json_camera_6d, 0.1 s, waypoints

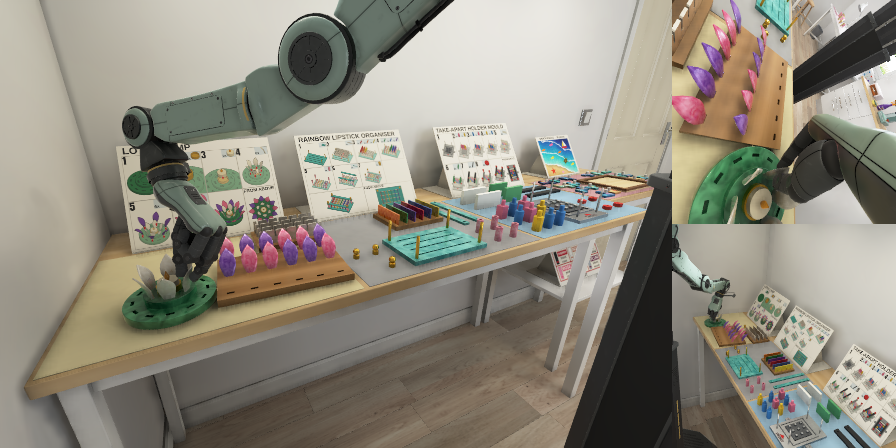R -275 87 584, -29 95 11, 95 30 -12, 0, tips 19 44 148, 22 68 150, 8 54 76, -14 51 67. Base. Camera 357, -2 -93 -36
{"arm": {"position": [-0.275, 0.087, 0.584], "rotation": [0.148, -0.072, 0.986, 0.945, 0.303, -0.120], "gripper": 0.000, "thumb": [0.019, 0.044, 0.148], "index": [0.022, 0.068, 0.150], "middle": [0.008, 0.054, 0.076], "ring": [-0.014, 0.051, 0.067]}, "base": [0.000, 0.000, 0.000]}

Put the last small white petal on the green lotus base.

{"arm": {"position": [-0.275, 0.086, 0.584], "rotation": [0.141, -0.068, 0.988, 0.945, 0.308, -0.114], "gripper": 0.003, "thumb": [0.019, 0.040, 0.148], "index": [0.021, 0.072, 0.150], "middle": [0.008, 0.052, 0.080], "ring": [-0.014, 0.050, 0.072]}, "base": [0.000, 0.000, 0.000]}
